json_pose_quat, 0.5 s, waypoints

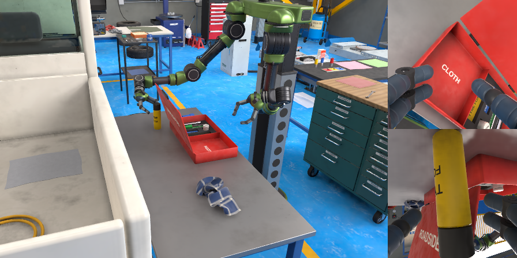R 650 -144 933, -38 78 -50, -90 -44 0, 67, tips 0 -42 145, 12 42 147, -12 41 147. L 361 358 1042, 68 -15 -72, 40 -74 54, 41, tips 0 30 145, 12 -29 147, -12 -29 146. Base. Camera 1187 1628 1703, -37 -82 -44, -91 41 2
{"right": {"position": [0.650, -0.144, 0.933], "rotation": [0.264, -0.734, 0.461, 0.424], "gripper": 0.067, "thumb": [0.000, -0.042, 0.145], "index": [0.012, 0.042, 0.147], "middle": [-0.012, 0.041, 0.147]}, "left": {"position": [0.361, 0.358, 1.042], "rotation": [0.198, 0.876, 0.303, 0.318], "gripper": 0.041, "thumb": [0.000, 0.030, 0.145], "index": [0.012, -0.029, 0.147], "middle": [-0.012, -0.029, 0.146]}, "base": [0.000, 0.000, 0.000]}

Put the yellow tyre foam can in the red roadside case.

{"right": {"position": [0.638, -0.119, 0.917], "thumb": [0.000, -0.043, 0.146], "middle": [-0.012, 0.042, 0.147]}, "left": {"index": [0.012, -0.028, 0.146]}}
